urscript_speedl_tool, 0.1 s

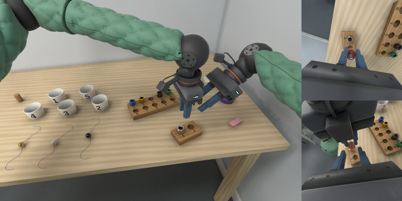R 140 382 411, -74 64 -18, -24 0 97, 38. L 92 402 399, 0 100 1, -24 -1 97, 23. Camera 524, -4 66 75, 100 6 0

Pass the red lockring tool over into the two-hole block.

speedl(in_tool([0.014, -0.009, 0.001, 0.00, 0.00, 0.00]), a=5) # right
rq_move(167) # right
speedl(in_tool([-0.014, -0.007, -0.001, 0.00, 0.00, 0.00]), a=5) # left
rq_move(255) # left
